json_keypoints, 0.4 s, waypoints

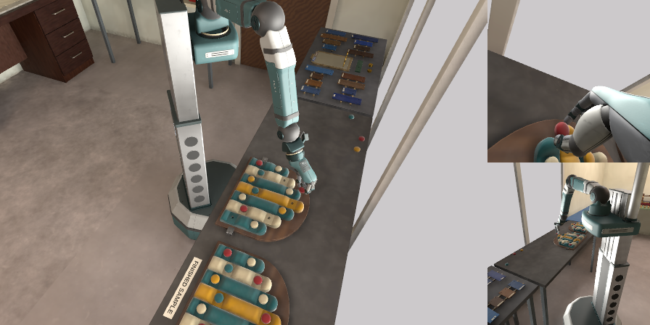R 250 -578 81, 0 1 -100, 28 -96 -1, 13, tips 15 27 124, 15 65 125, 7 44 71. Base. Camera -189 -1177 997, 21 64 -74, 96 -29 2
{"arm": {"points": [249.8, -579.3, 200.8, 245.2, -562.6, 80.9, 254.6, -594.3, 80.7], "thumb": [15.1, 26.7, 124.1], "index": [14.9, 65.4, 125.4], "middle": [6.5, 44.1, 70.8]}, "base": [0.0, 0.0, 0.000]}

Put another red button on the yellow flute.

{"arm": {"points": [202.4, -601.5, 180.7, 200.4, -591.2, 60.7, 204.6, -610.7, 60.6], "thumb": [15.1, 29.8, 123.4], "index": [15.0, 62.4, 124.8], "middle": [6.4, 44.0, 71.2]}}
